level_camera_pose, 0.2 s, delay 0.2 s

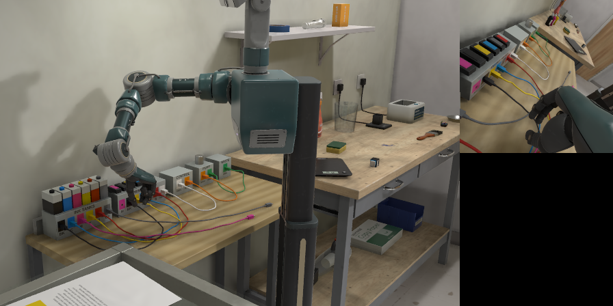R -273 638 1568, -5 100 9, 67 -3 74, 17, tips 15 31 125, 24 63 125, 6 63 125, -10 40 66, -22 39 60. Base. Camera 746, 1 29 96, 100 -2 0
R432660642495600509567497574017t500500500i500500500m500500500r500500500l500500500 B500500500

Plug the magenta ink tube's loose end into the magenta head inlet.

R432659642495600509567497574017 B514496376
